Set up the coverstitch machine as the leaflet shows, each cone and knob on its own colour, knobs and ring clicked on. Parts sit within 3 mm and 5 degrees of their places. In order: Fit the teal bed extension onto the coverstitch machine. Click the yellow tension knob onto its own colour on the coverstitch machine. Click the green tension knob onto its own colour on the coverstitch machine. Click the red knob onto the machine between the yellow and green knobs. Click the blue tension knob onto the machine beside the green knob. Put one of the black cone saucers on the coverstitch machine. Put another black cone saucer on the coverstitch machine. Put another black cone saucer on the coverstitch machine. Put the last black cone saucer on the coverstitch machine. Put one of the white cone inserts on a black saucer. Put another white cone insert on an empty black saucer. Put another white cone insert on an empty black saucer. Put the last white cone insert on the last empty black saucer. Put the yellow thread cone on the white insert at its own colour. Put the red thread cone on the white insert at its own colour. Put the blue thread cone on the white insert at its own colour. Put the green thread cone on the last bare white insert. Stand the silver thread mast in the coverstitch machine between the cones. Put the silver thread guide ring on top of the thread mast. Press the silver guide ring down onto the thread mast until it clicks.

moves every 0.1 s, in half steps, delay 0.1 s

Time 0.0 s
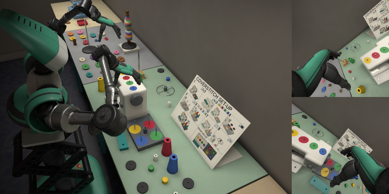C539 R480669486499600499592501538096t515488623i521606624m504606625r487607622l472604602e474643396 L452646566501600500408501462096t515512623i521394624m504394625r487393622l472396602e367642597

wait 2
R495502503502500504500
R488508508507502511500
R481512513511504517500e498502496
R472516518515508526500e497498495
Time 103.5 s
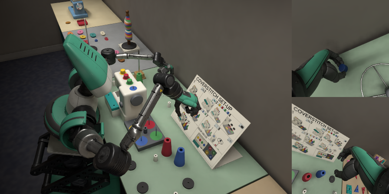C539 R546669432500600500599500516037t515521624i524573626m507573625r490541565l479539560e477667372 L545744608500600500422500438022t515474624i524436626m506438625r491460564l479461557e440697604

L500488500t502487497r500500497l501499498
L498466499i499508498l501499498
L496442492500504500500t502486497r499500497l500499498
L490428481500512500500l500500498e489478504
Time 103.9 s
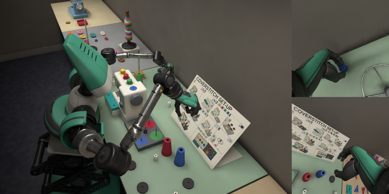C539 R546669432500600500599500516037t515521624i524573626m507573625r490541565l479539560e477667372 L545741608500600500422500438022t515474624i524436626m506438625r491460561l479460555e440697604

L481424466500524500500t502485496i498508497r500499497l500500498
L473430454500534500500i498509497m500506497l500499498
L469440447500538500500t502484496m500507497r500499498
L467448446500540500500t502482495i499510497m500508497l500499499
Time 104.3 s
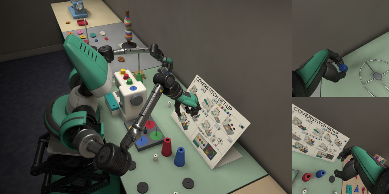C539 R546669432500600500599500516037t515521624i524573626m507573625r490541565l479539560e477667372 L541726600500600500412500453021t515474624i524436626m506438625r490459558l479459552e437693605

L468456445499540502500r499499499l500499499
L468458445499540502500m499507497
L468460442499540502500r500499499
L467462443499542502500
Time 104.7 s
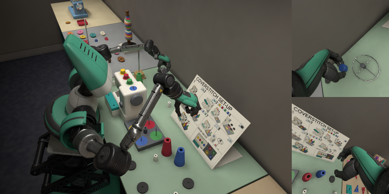C539 R546669432500600500599500516037t515521624i524573626m507573625r490541565l479539560e477667372 L535717589500600501402500479021t515474624i524437626m506438625r490458557l478458551e432692606

L467464443497542500500
L468464445497540500500
L468462445498540499500
L468462445500540500500
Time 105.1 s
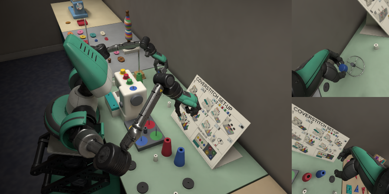C539 R546669432500600500599500516037t515521624i524573626m507573625r490541565l479539560e477667372 L528710578500600500400500507021t515473624i524437626m506438625r490458556l478458551e429691606

L468464445499540502500
L468464442499540502500
L470464443499540502500e506488500
L468464445500540500500
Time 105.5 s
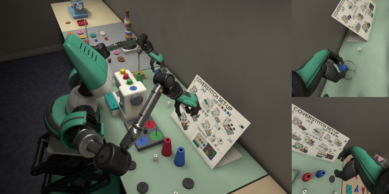C539 R546669432500600500599500516037t515521624i524573626m507573625r490541565l479539560e477667372 L522704568500600500405500532021t515473624i524437626m506438625r490458556l478458551e429690606

L468464445499540502500
L468466445499542502500
L468464445499542502500
L468464445498540499500
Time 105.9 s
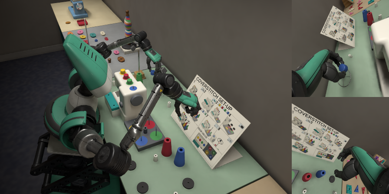C539 R546669432500600500599500516037t515521624i524573626m507573625r490541565l479539560e477667372 L516696556500600500418500557021t515473624i524437626m506438625r490458556l478458551e431688606

L468464445498540499500
L468468445499540502500
L470468443499540502500i498511497m500506498r500499499
L470470443499540502500e530482489
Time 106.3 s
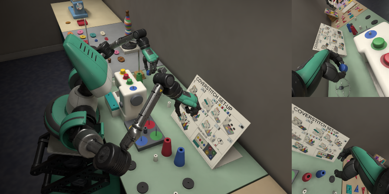C539 R546669432500600500599500516037t515521624i524573626m507573625r490541565l479539560e477667372 L509689543500600500440500580021t515473624i524437626m506438625r490458556l478458551e437686604

L468470445500540500500
L467470446500540500500
L468474445499540502500
L468478445499540502500
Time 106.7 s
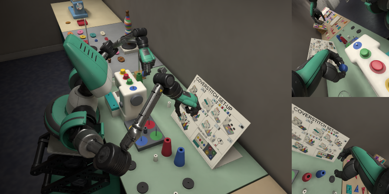C539 R546669432500600500599500516037t515521624i524573626m507573625r490541565l479539560e477667372 L502683532500600500465500594021t515473624i524437626m506438625r490457556l478458551e443682601

L468480442499540502500
L467482443500540500500
L467484443500540500500
L467486446500538500500
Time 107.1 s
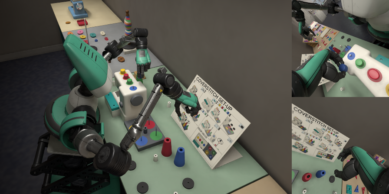C539 R546669432500600500599500516037t515521624i524573626m507573625r490541565l479539560e477667372 L496679522500600500489500599021t515473624i524437626m506438625r490457556l478458551e452680597

L470486451499536502500e535488474
L475488458499530502500e528486476
L480492465499524502500
L482494472498520499500
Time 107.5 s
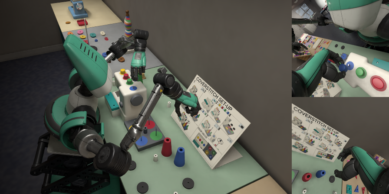C539 R546669432500600500599500516037t515521624i524573626m507573625r490541565l479539560e477667372 L490677511500600500516500599021t515473624i524437626m506438625r490457556l478458551e459678591

L489496483500512500500
L495498493500506500500
hold
hold
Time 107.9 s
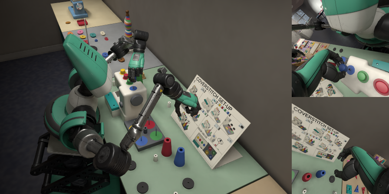C539 R546670432500600500599500516037t515521624i524573626m507573625r490541565l479539560e477667372 L488676508500600500524500597021t515473624i524437626m506438625r490457556l478458551e462677589

Lt504482495i497512496
L498500499
L498504499
L497510500
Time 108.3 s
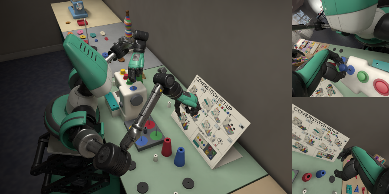C539 R546669432500600500599500516037t515521624i524573626m507573625r490541565l479539560e477667372 L488676508500600500524500597021t516474624i523436626m506438625r490457556l478458551e462677589

L496512499
L496512499
L496512499
L497514500t501482495
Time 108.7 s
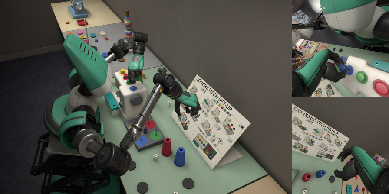C539 R546669432500600500599500516037t515521624i524573626m507573625r490541565l479539560e477667372 L487679508500600500524500597021t516474624i523436626m506439625r490457556l478458551e462678590

L497524500
L497532500
L497528500
L500520500
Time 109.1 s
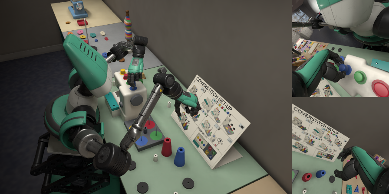C539 R546669432500600500599500516037t515521624i524573626m507573625r490541565l479539560e477667372 L487683508500600500524500597021t515474624i523436626m506438625r490457556l478458551e461681591

L500514500
L500514500
hold
hold
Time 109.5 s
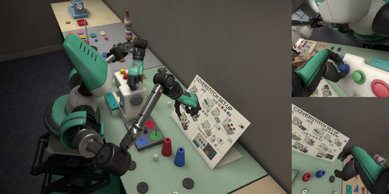C539 R546669432500600500599500516037t515521624i524573626m507573625r490541565l479539560e477667372 L487687508500600500524500597021t515474624i523437626m506438625r490457556l478458551e460682592

hold
L498500499t501487496i499509497m500504498
L498502499t500495499i500503499m500501499
L500500500t500501500i500499500m500499500e495494503
L499494502i500498500m500499500
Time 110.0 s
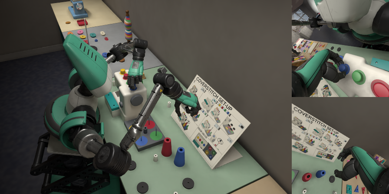C539 R546669432500600500599500516037t515521624i524573626m507573625r490541565l479539560e477667372 L487688508500600500524500597022t515475624i524436626m506438625r490457556l478458551e460683592

L499480502t500501500i499498500m500498500
L499472507t500502500i499498500m500497500
L505476525t500505500i500493500m500492500r500501501l500501501
L508490540i500494500r500501502l500500503
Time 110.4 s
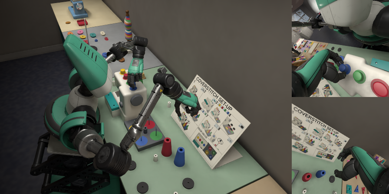C539 R546669432500600500599500516037t515521624i524573626m507573625r490541565l479539560e477667372 L487684509500600500524500597027t515476624i523433626m506435625r490457556l478458551e460681592

L507502535t500501500i501496500r500501505l500501504
L503512515r500501504l501503504
L500524503r500501506l501502505
L500532503i500502499m501503500r500501505
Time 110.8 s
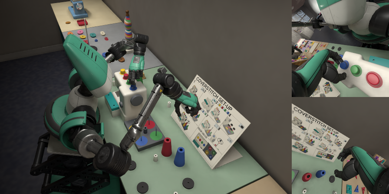C539 R546669432500600500599500516037t515521624i524573626m507573625r490541565l479539560e477667372 L488684514500600499524501597037t515479624i524427626m505426625r490459560l478460556e458682594

L500536506t500499500i500503499r500501505
L502540507i499505499m501505499r500500502l500500502
L502530507i499507499m501509498r500500502
L504520508m501510499
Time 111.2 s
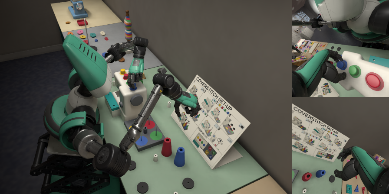C539 R546669432500600501599500516037t515521624i524573626m507573625r490541565l479539560e477667372 L487688513500600498524502597041t515478624i525422625m506421626r490460565l479461559e457684595

L505500512i498511499m501513498
L505482512i497512499m500515498
L504472511i497514499m500517497e502478494
L502466507i496517498m500519496
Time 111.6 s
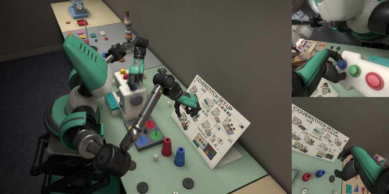C539 R546670432500600500599500516037t515521624i524573626m507573625r490541565l479539560e477667372 L488688513500600499524501597042t515478624i526421626m507420627r490460566l479461560e457684594

L496470489i496519497m500520494
L492490469i497517497m500517494
L492510469i499505499m500506497
L496522483i501493501m500493502
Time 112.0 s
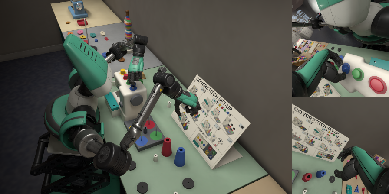C539 R546669433500600500599500516037t515521624i524573626m507573625r490541565l479539560e477667373 L487683510500600500524500597023t515478624i522439624m507440622r490460566l479461560e459681592

L498526496i502490502m500489503
L497526500
L497520500t504499500
L497514500t508498501
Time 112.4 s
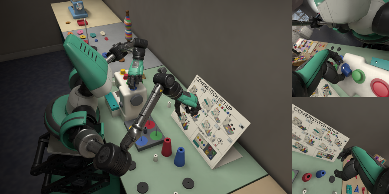C539 R546669432500600500599500516037t515521624i524573626m507573625r490541565l479539560e477667372 L487688508500600500524500597034t512479624i523430625m507430625r490460566l479461560e460682593

Lt502499500i500499500
hold
Lt499500500
Lt499496500i500504500m500502501
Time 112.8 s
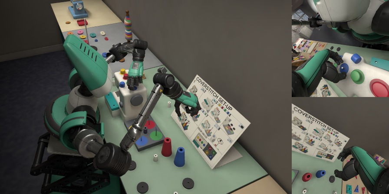C539 R546669432500600500599500516037t515521624i524573626m507573625r490541565l479539560e477667372 L487689508500600500524500597033t516477624i524429626m507429625r490460566l479461560e459683593

Lt499495500i500506500m500504501
Lt500495500m500504500
Lt500495500i500506500m500506500
Lt500496500i500506500m500506500
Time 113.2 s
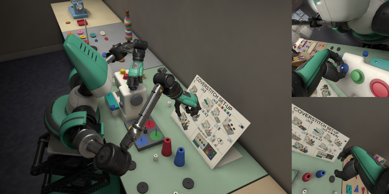C539 R546669432500600500599500516037t515521624i524573626m507573625r490541565l479539560e477667372 L487689508500600500524500597025t515473624i524434626m507432626r490460566l479461560e459683593

Lt500496500i500506500
Lt500496500i500506500m500506500
Lt500495500i500506500m500506500
Lt500495500i500506500m500506500
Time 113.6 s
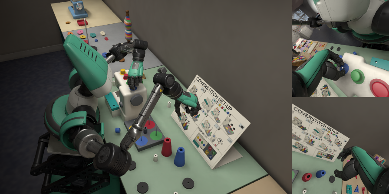C539 R546669432500600500599500516037t515521624i524573626m507573625r490541565l479539560e477667372 L487689508500600500524500597012t515468625i524442626m507440626r490460566l479461560e459683593

Lt500495500i500506500m500506500
Lt500495500i500505500m500506500
Lt500495500m500505500
Lt500497499i499503499m499501499r500500499
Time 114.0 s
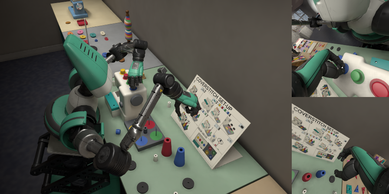C539 R546669432500600500599500516037t515521624i524573626m507573625r490541565l479539560e477667372 L487689508500600500524500597001t515463625i524447626m507447626r490460566l479461560e459683593

Lt500497498i499503498m499500498r500500498l500500498
Lr500500497
Lt500495499i500504499m500503500r500500497l501500497
hold
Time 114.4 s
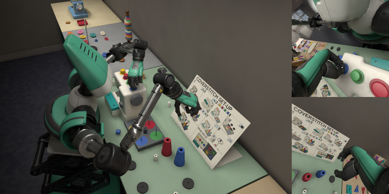C539 R546669432500600500599500516037t515521624i524573626m507573625r490541565l479539560e477667372 L487689508500600500524500597000t515462624i524449625m506448624r490460564l478461558e459683593

Lr499499498
hold
hold
L500498500
L501496498
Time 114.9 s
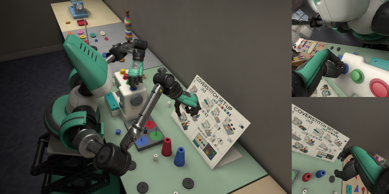C539 R546669432500600500599500516037t515521624i524573626m507573625r490541565l479539560e477667372 L487689508500600500524500597000t515461625i524450626m506451625r490459562l479461556e459683593

L501492498
L498492499
L498494499
Lt500496499i499500500l500499499
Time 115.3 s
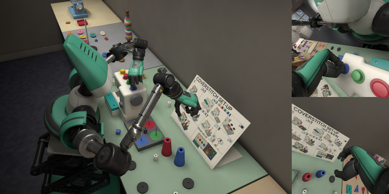C539 R546669432500600500599500516037t515521624i524573626m507573625r490541565l479539560e477667372 L487687508500600500524500597000t515460624i524451625m506450625r490459562l479461556e459683593

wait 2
Lt501494498i499502499m500502499r500500499
Lt501493498i499503499m500503499r500500498l500500499
Lt501492497i499504498m500504498r500499497l500500498
L500498500t501495499i500502499m500502499l500499498
L500500500t501497499i500501499m500501499
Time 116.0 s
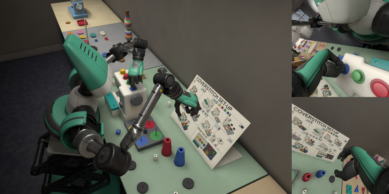C539 R546669432500600500599500516037t515521624i524573626m507573625r490541565l479539560e477667372 L487687508500600500524500597000t515459624i523451625m506450625r490458559l478460554e460682592

L500502500r500500501l501500500
L499508502
L499510502l501501501
L500508500t500495498i499504499m500503499
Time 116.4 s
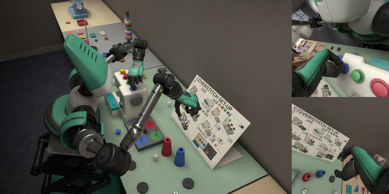C539 R546669432500600500599500516037t515521624i524573626m507573625r490541565l479539560e477667372 L487688508500600500524500597000t515458624i524450625m506450625r490458560l479459554e459683593

Lt501494498i499505499r500500499
Ll500500499
L498506499
Lm499503498
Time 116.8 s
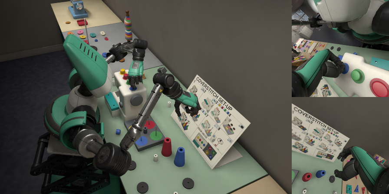C539 R546669432500600500599500516037t515521624i524573626m507573625r490541565l479539560e477667372 L487688508500600500524500597000t515458624i524453625m507450625r490458559l478460554e459683593

Lt500496499i499501500m499501499
L501508498t500506500i502491501m500492500r500500502l500500502
Lt500516501i501480502m500482501r500501505
L501504498t500519501i501482501m500480501r500501504l501501505
L498488499t500516500i499480499m500486500r500500502l501501504
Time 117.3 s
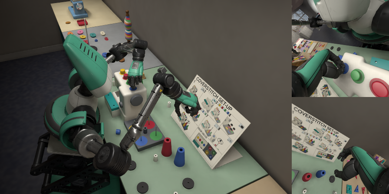C539 R546669432500600500599500516037t515521624i524573626m507573625r490541565l479539560e477667372 L487688508500600500524500597000t515460624i524451625m506446625r490459560l478460554e459683593

L498464499t500508500i499490499r500500502l501501503e504478493
L501460511t500502500i500495500r500500502l500500502
L506474534
L508496540r500500502
